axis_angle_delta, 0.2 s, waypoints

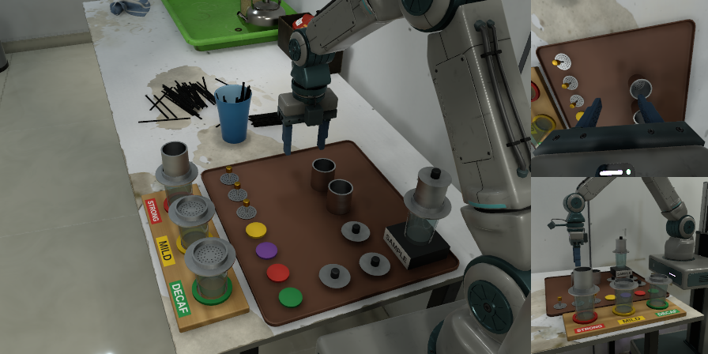R 587 88 123, 0 0 -100, 0 -100 0, 65. Camera -229 427 743, 74 -23 -63, -29 -96 2

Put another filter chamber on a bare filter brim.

position: 0.0 -3.9 -2.2; rotation: -0.80 0.55 -0.23 0.2
